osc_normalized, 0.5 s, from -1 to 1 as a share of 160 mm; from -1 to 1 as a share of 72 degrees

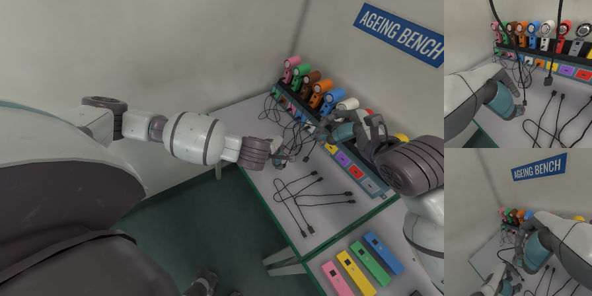R 562 0 316, 12 69 -71, 99 -16 0, 0, tips 25 46 133, 32 62 135, 9 56 79. L 547 56 103, 15 -41 -90, -94 -34 0, 11, tips 22 -36 153, 23 -81 155, 8 -54 92. Base. Camera 107 39 743, 48 31 -82, 54 -84 0

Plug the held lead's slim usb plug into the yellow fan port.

[0.000, 0.000, 0.000, 0.000, 0.000, 0.000, 0.99, 0.000, 0.000, 0.000, 0.000, 0.000, 0.000, 0.000, 0.000, 0.000, -0.027, -0.090, -0.085, 0.000, 0.000, 0.000, 0.81, 0.000, 0.000, 0.000, 0.000, 0.000, 0.000, 0.000, 0.000, 0.000, 0.000, 0.000, 0.000]
